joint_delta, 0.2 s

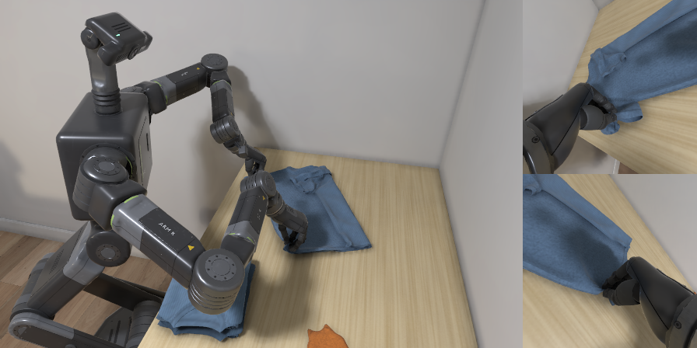R joints 71 42 -77 117 41 -84 72, 472 -133 30, -8 0 -100, 100 0 -8, 0, tips 14 40 125, 22 51 126, 3 50 125, -12 47 122, -27 49 110. L joints 104 42 -114 132 53 -86 115, 400 159 55, -8 -1 -100, -94 -33 8, 0, tips 16 -44 125, 22 -55 127, 3 -50 125, -12 -47 122, -28 -49 110. Torso joints 242. Base. Camera 300 -960 791, 9 84 -54, 99 -12 -1

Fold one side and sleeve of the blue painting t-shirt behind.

R514489508472536493478500t506540478i496477488m502489494l500500500 L529514510470543540418500t504462479i497525488m501509496r500500500l500500500 B500500500
